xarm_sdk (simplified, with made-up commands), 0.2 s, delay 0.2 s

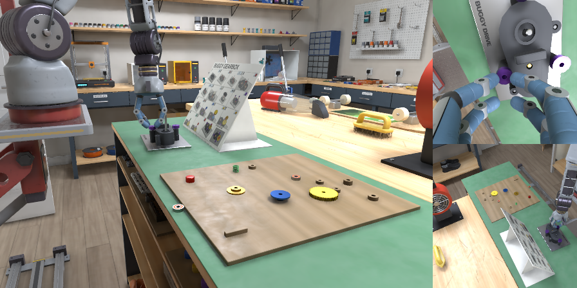R 508 111 79, 0 -9 -100, 96 -26 2, 13, tips 18 -14 147, 18 15 147, -18 15 146, -18 -15 147. Base. Camera 287 -894 289, 40 88 -27, 91 -41 0
arm.set_servo_cartesian([507.6, 110.7, 79.0, 178.8, 5.0, 74.6])
arm.set_gripper_position(91)
arm.move_thumb(18.4, -14.4, 146.5)
arm.move_index(18.4, 15.0, 147.0)
arm.move_middle(-18.4, 15.1, 146.4)
arm.move_ring(-18.4, -15.1, 146.7)
base.move(0.0, 0.0, 0.0)

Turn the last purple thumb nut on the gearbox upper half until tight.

arm.set_servo_cartesian([507.7, 110.6, 78.0, 178.7, 5.0, 74.5])
arm.set_gripper_position(0)
arm.move_thumb(18.4, -9.9, 146.5)
arm.move_index(18.4, 9.0, 147.0)
arm.move_middle(-18.4, 11.1, 146.4)
arm.move_ring(-18.4, -10.1, 146.8)
base.move(0.0, -0.1, 0.0)
